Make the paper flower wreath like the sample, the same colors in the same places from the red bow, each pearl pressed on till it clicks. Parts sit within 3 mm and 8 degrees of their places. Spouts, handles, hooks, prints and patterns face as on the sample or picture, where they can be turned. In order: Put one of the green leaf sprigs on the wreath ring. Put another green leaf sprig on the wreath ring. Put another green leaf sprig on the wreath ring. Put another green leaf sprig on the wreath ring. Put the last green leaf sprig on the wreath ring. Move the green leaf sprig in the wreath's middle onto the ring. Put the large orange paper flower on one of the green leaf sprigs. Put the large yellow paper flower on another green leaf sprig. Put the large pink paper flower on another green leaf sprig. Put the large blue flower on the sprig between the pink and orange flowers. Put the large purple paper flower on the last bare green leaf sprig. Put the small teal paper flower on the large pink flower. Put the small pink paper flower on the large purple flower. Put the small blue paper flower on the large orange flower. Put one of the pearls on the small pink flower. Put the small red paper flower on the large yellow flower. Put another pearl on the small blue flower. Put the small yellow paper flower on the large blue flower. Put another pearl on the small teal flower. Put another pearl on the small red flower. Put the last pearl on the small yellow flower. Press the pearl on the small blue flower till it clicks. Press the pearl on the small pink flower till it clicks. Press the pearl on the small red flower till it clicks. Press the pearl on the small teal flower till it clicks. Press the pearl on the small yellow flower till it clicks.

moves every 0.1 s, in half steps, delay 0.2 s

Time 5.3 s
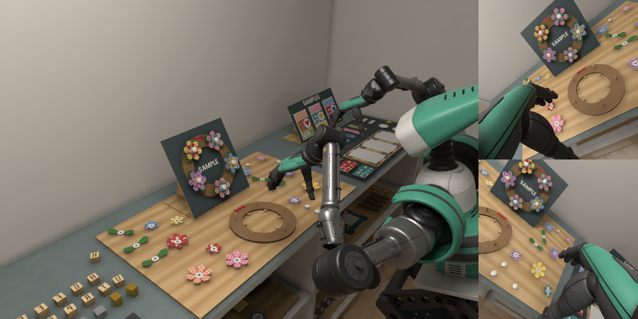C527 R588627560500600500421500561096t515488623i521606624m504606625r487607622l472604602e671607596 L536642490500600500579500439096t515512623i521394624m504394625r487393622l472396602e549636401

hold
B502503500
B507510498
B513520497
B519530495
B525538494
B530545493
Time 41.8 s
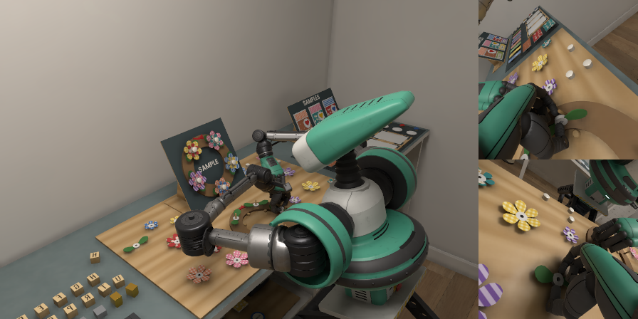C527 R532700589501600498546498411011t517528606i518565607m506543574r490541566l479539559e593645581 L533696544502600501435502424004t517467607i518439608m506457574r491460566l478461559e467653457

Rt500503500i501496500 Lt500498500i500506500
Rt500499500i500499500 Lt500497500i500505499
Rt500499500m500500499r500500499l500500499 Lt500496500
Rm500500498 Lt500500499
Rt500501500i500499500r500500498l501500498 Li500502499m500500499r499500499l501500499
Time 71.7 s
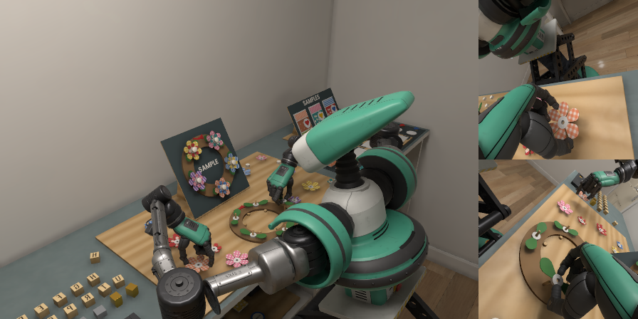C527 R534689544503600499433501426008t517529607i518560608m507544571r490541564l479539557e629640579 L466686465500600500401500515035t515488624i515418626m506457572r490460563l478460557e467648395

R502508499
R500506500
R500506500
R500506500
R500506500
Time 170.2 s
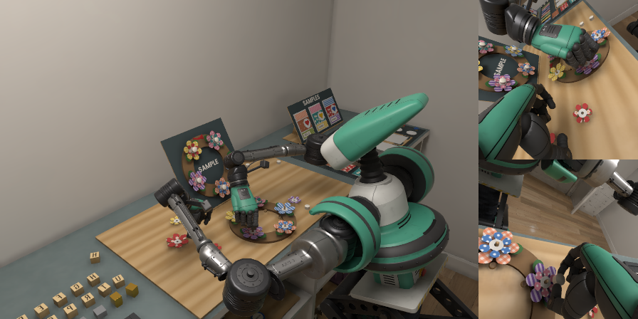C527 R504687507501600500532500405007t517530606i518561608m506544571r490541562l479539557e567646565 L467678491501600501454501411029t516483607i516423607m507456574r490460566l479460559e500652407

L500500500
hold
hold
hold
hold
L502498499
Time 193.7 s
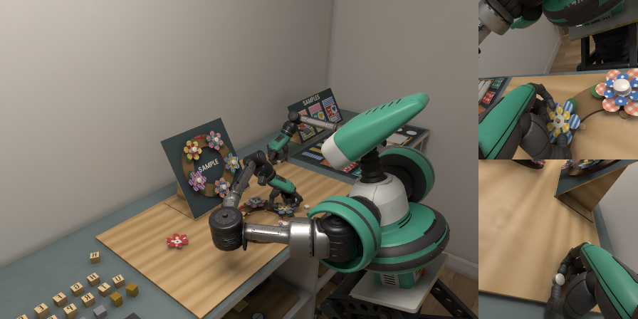C527 R538700642500600500417500445008t517530606i518561608m506544574r490540566l479539559e621655606 L537694544502600500400502498028t516483607i516424607m507456572r490459565l479461558e488659468

R500486500r500501498 L500478500500498500500
R500468497i500498499m500500499 L497460497500492500500m500500501r500501501l500500501e496476493
R498456494 L491444492500484500500e495468481
R493450482 L476442481500480500500
R488450466 L461448468500476500500
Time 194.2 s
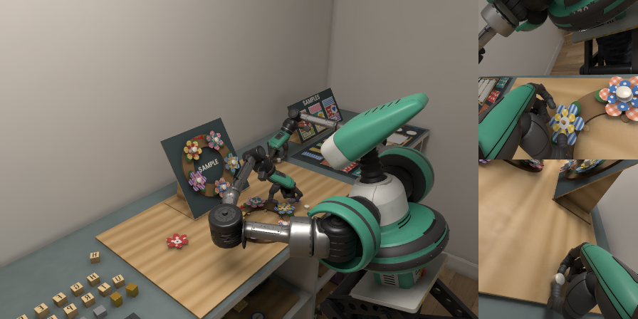C527 R538696642500600500417500445006t518531606i518561608m507544571r490541563l478540557e621652606 L536688543502600500400502494029t516483607i516424607m507456573r491460565l479461559e488656468

R480462441 L441464453500470500500
R472476422 L426480441500468500500
R468488410e518490500 L417492436500466500500e502498398
R466494404e513488500 L414498436499466498500e509496400
R466498401e503494500 L416498435499466498500
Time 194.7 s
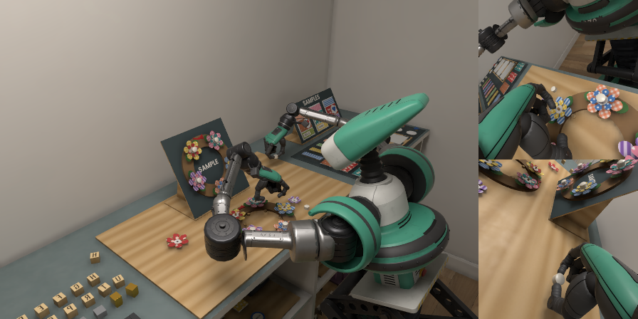C527 R532686625500600500417500445006t518531606i518561608m507544571r491541563l478540557e625648606 L519678530501600501406502465029t516483607i516424607m507456574r491460566l479461559e486652445

R466502401e494494499 L414500433498464501500
R464498403 L414498433498464501500
R466500401 L416500435498466501500
R467500403 L416500435498466501500
R466500404e472488494 L414500436500464500500
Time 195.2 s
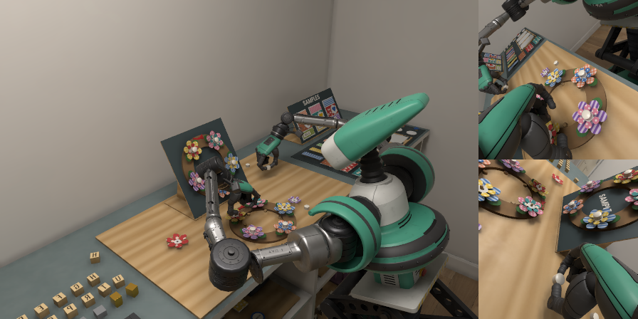C527 R522686598500600500417500445006t518531606i518561608m507544571r491541563l478540557e624646606 L495678512502600501423502436029t516483607i516424607m507456574r491460566l479461559e492653421

R464498403e465484492 L416500435500464500500
R464500403e461488490 L420500436498468501500
R466500404e456486487 L430498446498472501500
R468498410e453484484 L445498457498476501500
R474500423e462486485 L463500471498484501500
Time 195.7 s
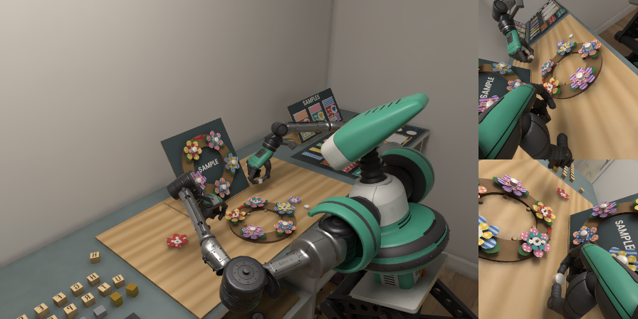C527 R514686574501600500417501445006t518531606i518561608m507544571r491541563l478540557e616644604 L475678497501600501445502417029t516483607i516424607m507456574r491460566l479461559e498653410

R481502438 L479500484500492500500
R486500460 L489500493500496500500
R491500476
R497498490
R500498497
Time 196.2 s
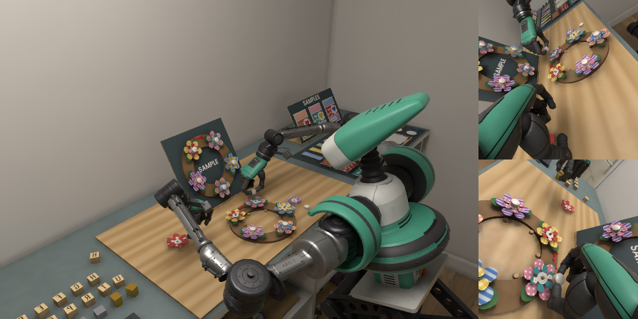C527 R507687557501600500417501445006t518531606i518561608m507544571r491541563l478540557e605640600 L467678491501600501454502411029t516483607i516424607m507456574r491460566l479461559e500653407

hold
hold
R505504496m500500499
R508510491r499500499l501500499
R510516490t500501499i500497498m500500498
R509516492
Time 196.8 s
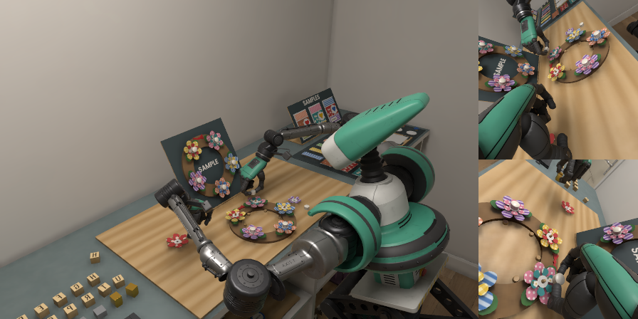C527 R508687556500600500417500445006t518531606i518561608m507544570r491541563l478540557e606640600 L467678491501600501454502411029t516483607i516424607m507456574r491460566l479461559e500653407

R506514495r500500499l500500499
R503512497
R502510499
R502508499
R500508500
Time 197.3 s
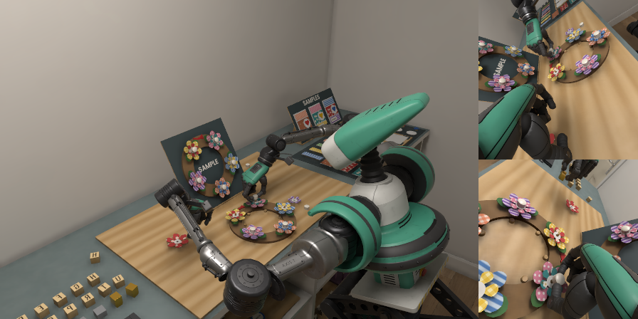C527 R509691554500600500417500445006t518531606i518561608m507544569r490541561l478540555e606642601 L467678492501600501454502411029t516483607i516424607m507456574r491460566l479461559e500653407

R500508500i500498500
Ri500499500
Rt500499500i500501500
Rt500498500i500501499
Rt500497500i500502499
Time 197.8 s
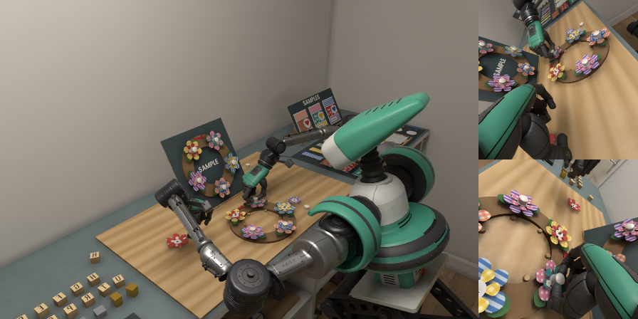C527 R509693554500600500417500445006t518531606i518561608m507544569r490541561l478540555e606643601 L467678492501600501454502411029t516483607i516424607m507456574r491460566l479461559e500653407

Rt500497501i500503500
Rt499494500i499507500m500500501r500500501l500500501
Ri499507500m500500503r500500502l500500502
Rm500500504r500499503
Rt500499500m500500504r500500502l500500502
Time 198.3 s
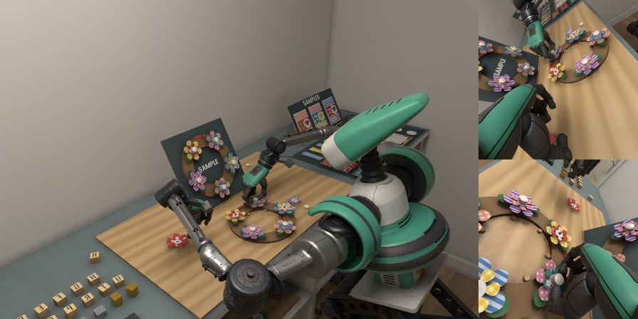C527 R509693554500600500417500445013t518527607i518565608m507544569r490541561l478540555e606643601 L467678492501600501454502411029t516483607i516424607m507456574r491460566l479461559e500653407

Rr500500502
Rr500500502l500500501
Rm500500501r500500502l501500501
R500490500
R501480502l501499501
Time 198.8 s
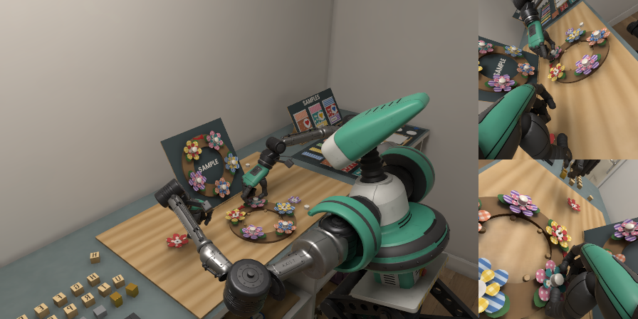C527 R509693554500600500417500445019t517523606i517570607m507543573r490540565l478540558e606643601 L467678492501600501454502411029t516483607i516424607m507456574r491460566l479461559e500653407

R505468506500504500500t500503500i500498500m500500499r500500499l500499500e507480499
R511462514500508500500t500502500m499500500r500500501l500499501e517476502
R527466533500512500500m500500499r500500499l500500499e539484510
R542474551500516500500m500500501r500500501l500500501e559492516
R556486568500520500500e574498517
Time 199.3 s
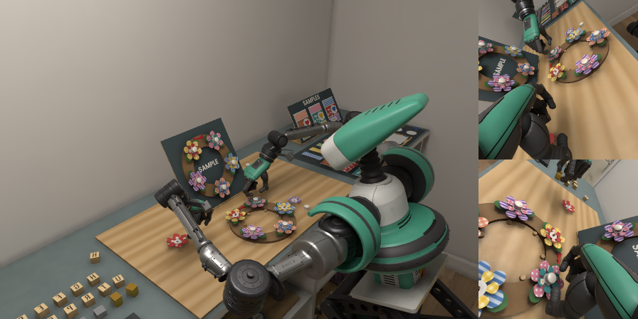C527 R511686557500600500415500448016t517525606i517569607m506543574r490540566l479539559e608639601 L467678491501600501454502411029t516483607i516424607m507456574r491460566l479461559e500653407

R562494579500522500500e582502516
R557496585500522500500
R550500590499522498500
R533500597500522497500
R512500601502524499500
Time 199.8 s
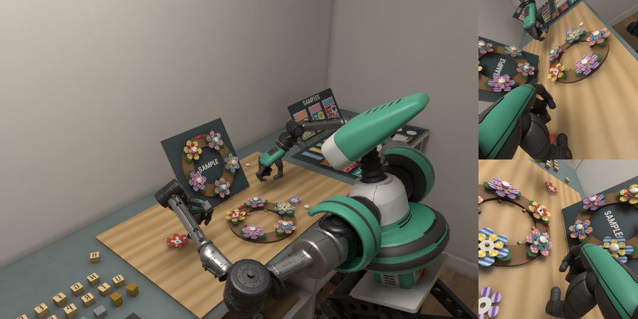C527 R526683577499600500406499466015t517525606i517569607m506543574r490540566l478539560e628639605 L467678492501600501454502411029t516483607i516424607m507456574r491460566l479461559e500653407

R488500600502524499500e500500500
R469500598500524500500e479494499
R455498593500522500500e458492498
R447498590502522499500
R445500588503524500500
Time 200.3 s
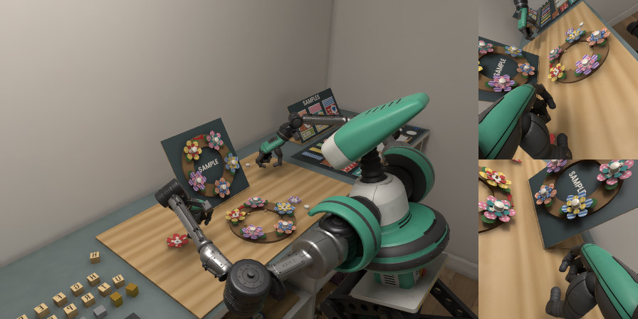C527 R525683604500600499401500488015t517525606i517569607m506543574r490540566l478539560e633641606 L467678491501600501454502411029t516483607i516424607m507456574r491460566l479461559e500653407

R444502587501524502500
R446508585501522502500
R448514581503522500500e426506483
R456520567503520500500e434506482
R465524549501516502500
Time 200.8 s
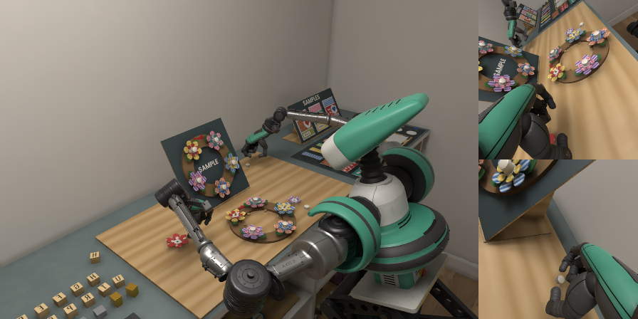C527 R509685631501600499401501511015t517525606i517569607m506543574r490540566l478539560e612642603 L467678492501600501454501411029t516483607i516424607m507456574r491460566l479461559e500653407

R479526528501510502500
R489520512503506500500
R497510503
hold
hold
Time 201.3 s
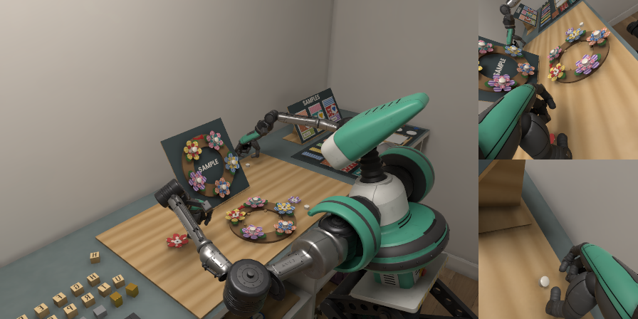C527 R504691638501600499402501520015t517525606i517569607m506543574r490540566l478539560e604645601 L467678492501600501454502411029t516483607i516424607m507456574r491460566l479461559e500653407

hold
R499510496
R498520488
R498524488
R498524491
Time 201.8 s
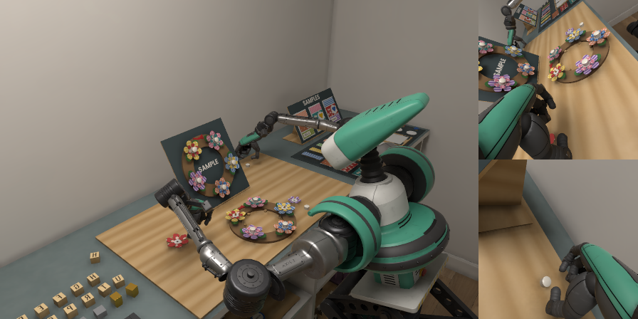C527 R504693637501600500402501520015t517525606i517569607m506543574r490540566l478539560e605646601 L467678492501600501454502411029t516483607i516424607m507456574r491460566l479461559e500653407

R499524496
R502524499
R502520499
R500514500
hold
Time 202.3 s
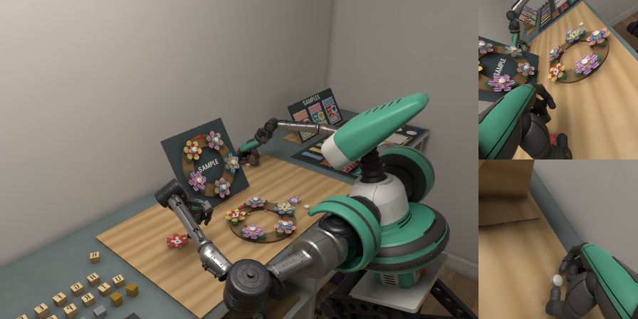C527 R504700636501600500402501520015t517525606i517569607m506543574r490540566l478539560e606649602 L467678492501600501454502411029t516483607i516424607m507456574r491460566l479461559e500653407

hold
Rt500502500i500498500
Rt500505500i500496500
hold
Ri500496501
Ri500496501
Rt500501500i500496500
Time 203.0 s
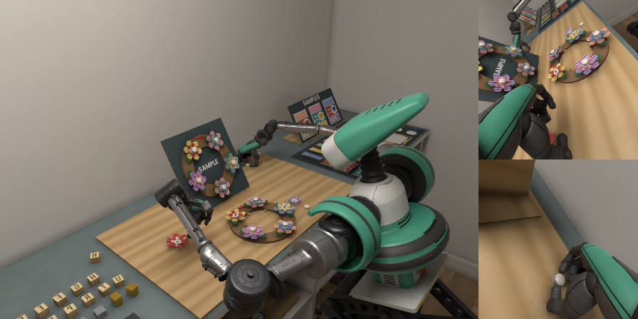C527 R504700636501600500402501520010t517530606i518565607m506543574r490540566l478539560e605649602 L467678492501600501454502411029t516483607i516424607m507456574r491460566l479461559e500653407

Rt501502500i501495500
Rt500499500i500499500
Rt500501499i500499499m500500498r500500498l501500498
Rm500500497r500500497
Rt500503499i500497499m500500497l501500497
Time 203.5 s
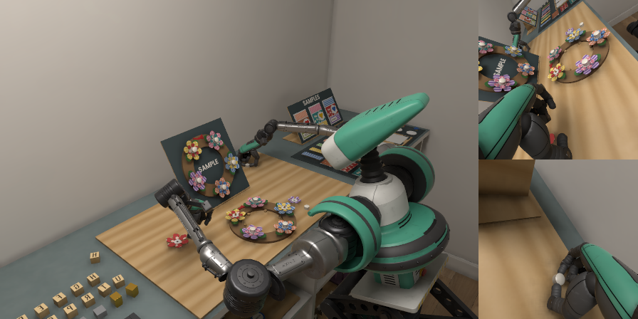C527 R504700636501600500402501520007t517530607i518561608m506543574r490540566l478539560e605649601 L467678491501600501454502411029t516483607i516424607m507456574r491460566l479461559e500653407

R502494499m500500497r500500497
R502484499m500500497l500501498
R502466499498502501500r500501498e504480499
R503452495500504500500r500501498l500501498
R510448481500508500500
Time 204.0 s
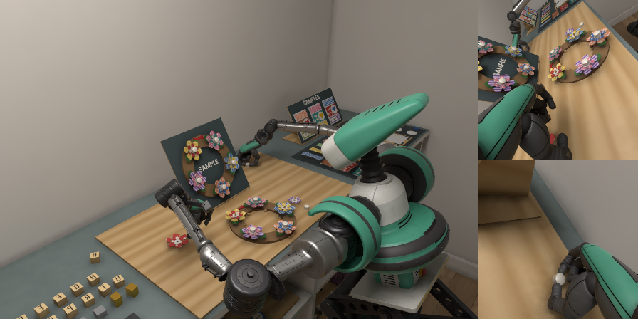C527 R504699636501600500402501520006t517531606i518561608m506543570r490540563l479539557e606648602 L467678492501600501454502411029t516483607i516424607m507456574r491460566l479461559e500653407

R522452464500512500500
R539464443500514500500
R550476426500516500500e573464510
R555488416500518500500e569464506
R558496409499520498500e564474502
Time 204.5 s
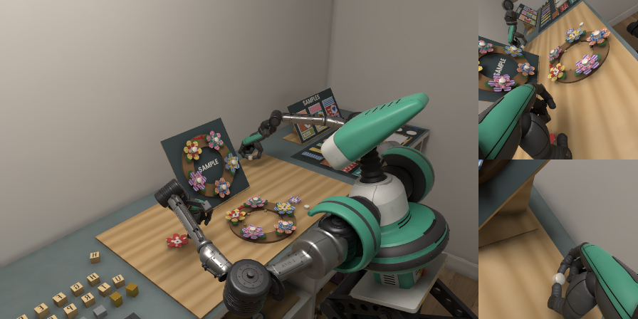C527 R508687628500600500404500528006t517531606i518561608m506543569r490541561l479540555e614640603 L467678492501600501454502411029t516483607i516424607m507456574r491460566l479461559e500653407

R559500408499520498500e554482500
R558500409499520498500e547482498
R548502407499520498500e525484495
R536500401499520498500e505480493
R516500396499518498500e478478492
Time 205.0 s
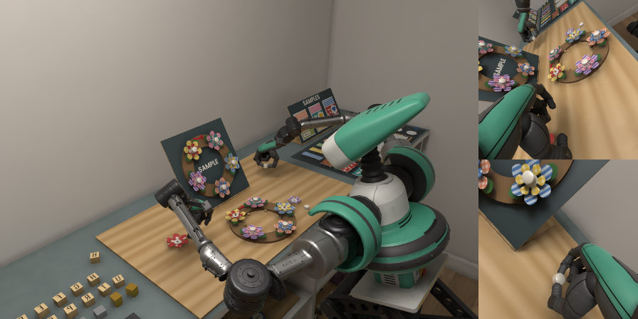C527 R525686602500600500412500547006t517531606i518561608m506543569r490541561l479540555e632632603 L467678492501600501454502411029t516483607i516424607m507456574r491460566l479461559e500653407

R495498396499518498500e447470486
R470502400500520497500e417462477
R451500405500520500500e398466467
R440498410500520500500e389472456
R436502412499518498500e391480449
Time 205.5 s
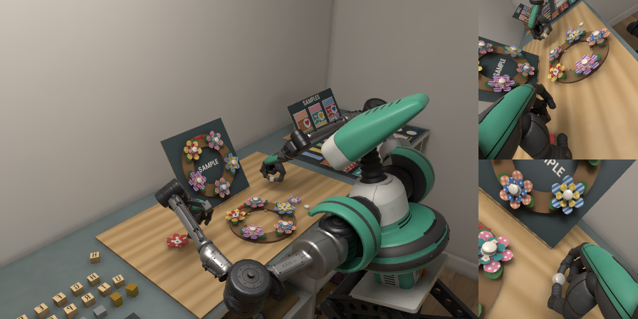C527 R526686577500600500421500561006t517531606i518561608m506543569r490541561l479540555e622626600 L467678492501600501454501411029t516483607i516424607m507456574r491460566l479461559e500653407

R433500415500518500500e394486439
R436500415500520500500e400492432
R437500417498520501500e409498427
R438500421498518501500
R447500432500514500500
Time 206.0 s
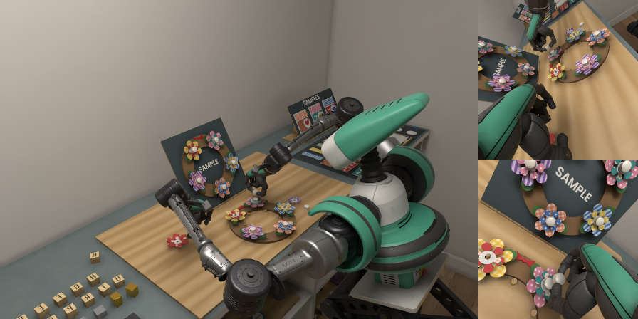C527 R509686553501600500434500575006t517531606i518561608m506543569r490541561l479540555e593621585 L467678492501600501454501411029t516483607i516424607m507456574r491460566l479461559e500653407

R459500446500512500500
R473498463501508502500e465522467
R484500477501504502500e476524483
R492502491498502501500
hold
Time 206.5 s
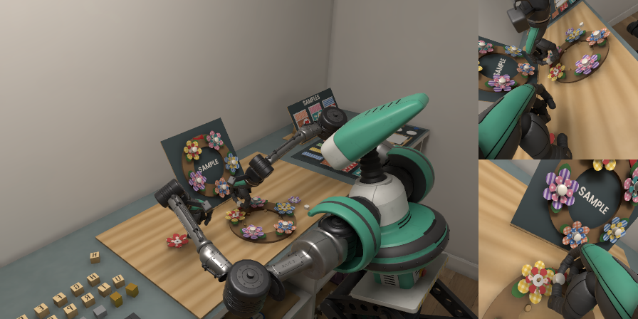C527 R496686536501600500444500583006t517531606i518561608m506543569r490541561l479540555e576624569 L467678491501600501454502411029t516483607i516424607m507456574r491460566l479461559e500653407

hold
hold
L496498495
L490498488
L481498477
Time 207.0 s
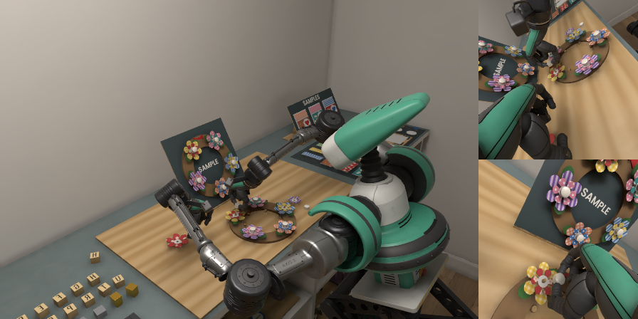C527 R495687535500600500445500583006t517531606i518561608m506543569r490541561l479540555e575626568 L467678492501600501454502411029t516483607i516424607m507456574r491460566l479461559e500652407

L472500466
L459500453
L450498442
L447498438
L448498439
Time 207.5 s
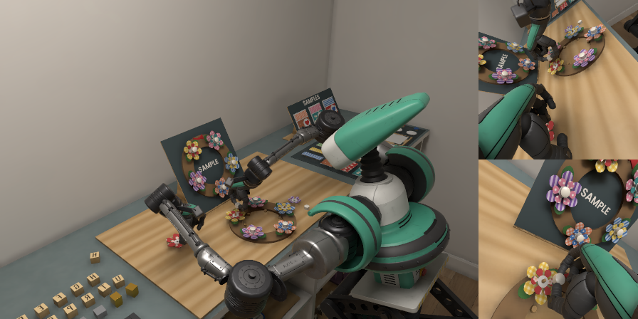C527 R495687535500600500445500583006t517531606i518561608m506543569r490541561l479540555e575626569 L460678484501600501454502411029t516483607i516424607m507456574r491460566l479461559e501652406

L457498450
L466500461
L476500473
L487498484
L495498494
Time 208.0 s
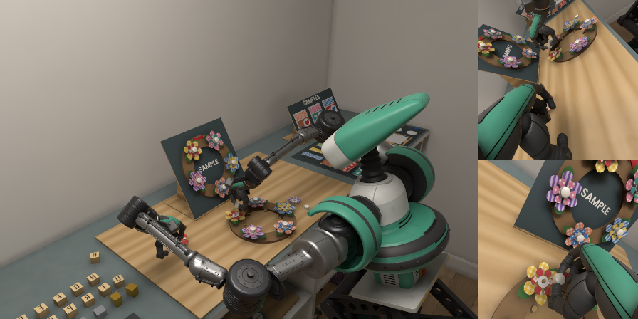C527 R495687535500600500445500583006t517531606i518561608m506543569r490541561l479540555e575626569 L447678469501600502454502411029t516483607i516424607m507456574r491460566l479461559e500653408

hold
hold
R496504495
R492510491e486522496
R491514489e487530497
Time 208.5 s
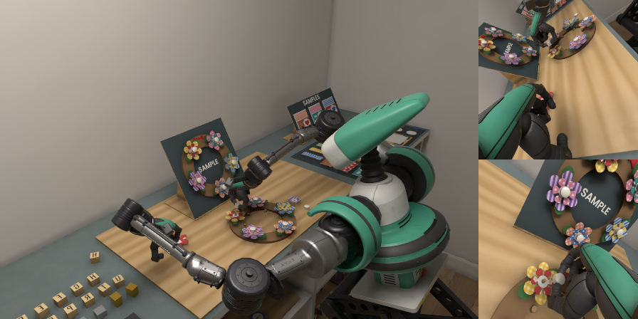C527 R495687535500600500445500583006t517531606i518561608m506543569r490541561l479540555e575626569 L445678467501600501454502411029t516483607i516424607m507456574r491460566l479461559e500653408

R491516492e487526497
R495514497e492520499
R500512497e494518502
R502508499e495518504
R500510500e494518502
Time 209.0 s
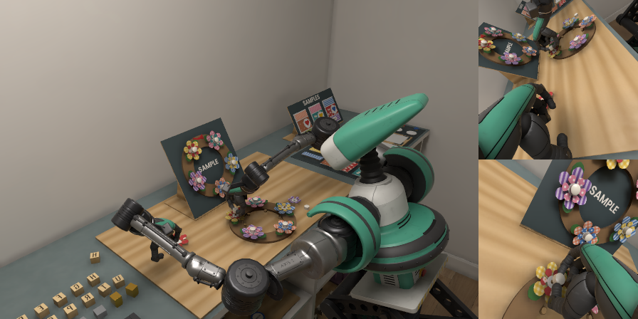C527 R492691533500600500445500583006t517531606i518561608m506543569r490541561l479540555e571633568 L445678467501600501454502411029t516483607i516424607m507456574r491460566l479461559e500653408

R500508500e498514504
R502508499t500501499i500498499e495520504
Rt500501500i500499500
R500502500t500499500i500501500
Rt500498500i500501500
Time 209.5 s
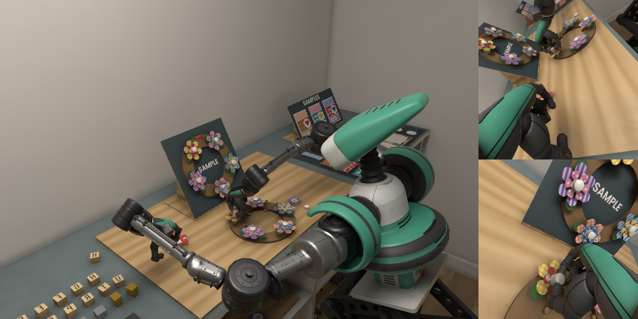C527 R493693533500600500445501583006t517532606i518561608m506543569r490541561l479540555e571637569 L445678467501600501454502411029t516483607i516424607m507456574r491460566l479461559e500653408

Rt500497500i500502499
Rt500497501i500502500
Rt499495500i499506500m500500501r500500501l500500501
Rt499495500i499507500m500500503r500500502l500500502
Rm500500504
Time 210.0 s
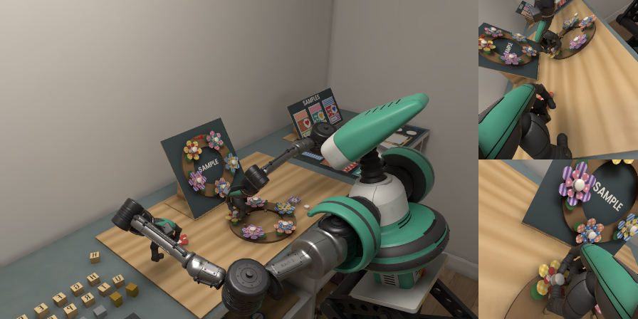C527 R492693533500600500445500583012t517527607i518565608m506543569r490541561l479540555e571637569 L445678467501600501454502411029t516483607i516424607m507456574r491460566l479461559e499653408

Rt500498500m500500504r500500502l500500502
Rr500500502l500500502
Rr500500502
Rr500500502
R500490500l500499501
R503480500500502500500r500500501l501499502e501500502
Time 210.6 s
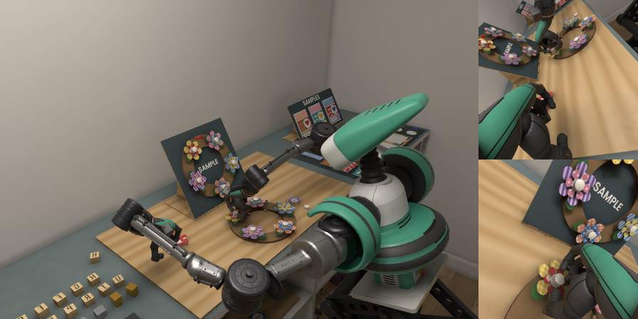C527 R492693533500600500445500583018t517523607i517571608m506543574r490541564l478540558e571637569 L445678467501600501454502411029t516483607i516424607m507456574r491460566l479461559e499653408

R507470502500506500500t500503499i500497499m500500499r499500500l501499500e501498502
R517464505500508500500t500502500i500498500m500500501r500500501l501500501
R536466509500514500500t500502499i500498499m500500499r500500499l500500499
R558472514500520500500t500502500i500499500m500500498r500500498l500500498
R579484521502526499500t500499500i500500501m500500501r500500501l500500501e534462529
